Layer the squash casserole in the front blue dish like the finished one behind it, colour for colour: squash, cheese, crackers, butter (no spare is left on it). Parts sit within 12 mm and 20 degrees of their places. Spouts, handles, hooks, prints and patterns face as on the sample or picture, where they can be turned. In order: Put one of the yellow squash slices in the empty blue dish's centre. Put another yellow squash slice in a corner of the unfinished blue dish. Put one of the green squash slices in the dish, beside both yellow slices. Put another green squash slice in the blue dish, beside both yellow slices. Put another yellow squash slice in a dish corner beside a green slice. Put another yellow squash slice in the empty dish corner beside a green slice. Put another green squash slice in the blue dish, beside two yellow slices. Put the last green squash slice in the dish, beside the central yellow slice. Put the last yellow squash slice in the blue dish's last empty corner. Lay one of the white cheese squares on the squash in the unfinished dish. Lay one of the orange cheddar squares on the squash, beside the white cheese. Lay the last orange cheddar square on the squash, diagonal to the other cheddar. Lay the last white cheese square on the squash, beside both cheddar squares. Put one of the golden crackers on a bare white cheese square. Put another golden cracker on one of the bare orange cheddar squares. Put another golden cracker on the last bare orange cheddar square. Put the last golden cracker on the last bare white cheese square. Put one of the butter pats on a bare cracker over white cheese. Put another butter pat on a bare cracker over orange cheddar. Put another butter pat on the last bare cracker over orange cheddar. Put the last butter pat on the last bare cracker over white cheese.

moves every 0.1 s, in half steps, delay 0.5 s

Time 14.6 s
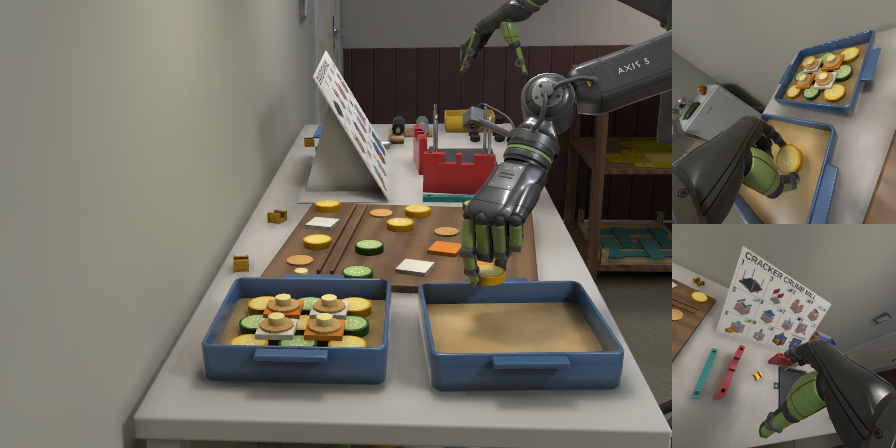C518 R574561679500600500411501545096t515488623i521606624m504606625r487607622l472604602e630515738 L548598503500600501568499574026t515481624i515424625m506455564r490458557l478459552e637526527

L502522501
L502510501
hold
hold
hold
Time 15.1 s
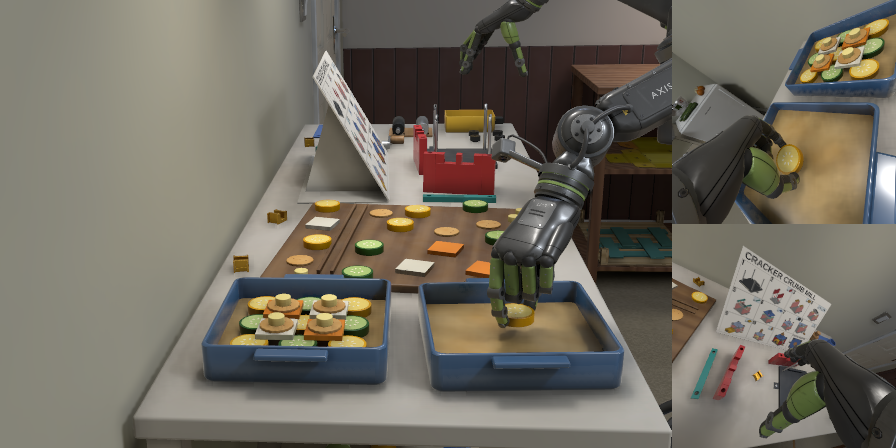C518 R574561679500600500411501545096t515488623i521606624m504606625r487607622l472604602e630515738 L552607493500600500569500572026t515481624i515424625m506455564r490458557l478459552e638527526

hold
hold
L500502503
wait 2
L500500503
L500502503
L499504502
L497508500
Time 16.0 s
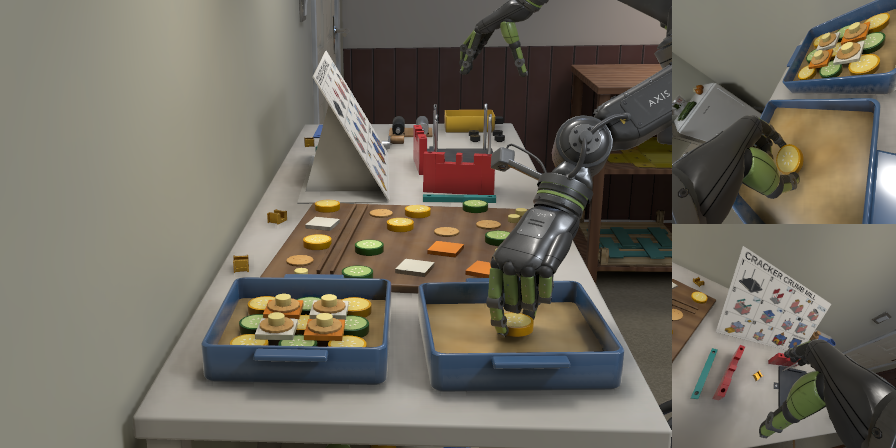C518 R574561679500600500411501545096t515488623i521606624m504606625r487607622l472604602e630515738 L552609493500600500569500572026t515481624i515424625m506455564r490458557l478459552e637528526

L499510502
L502512501
L502512501
L502510501
L502500501
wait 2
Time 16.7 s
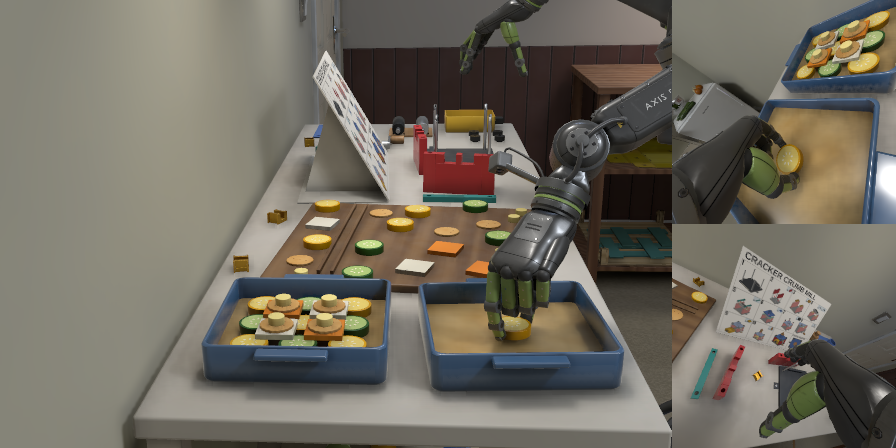C518 R574561679500600500411501545096t515488623i521606624m504606625r487607622l472604602e630515738 L552611493500600500569500572026t515481624i515424625m506455564r490458557l478459552e636529526

hold
hold
hold
Lt500496499i500505499
L502498501t500499500i500501500
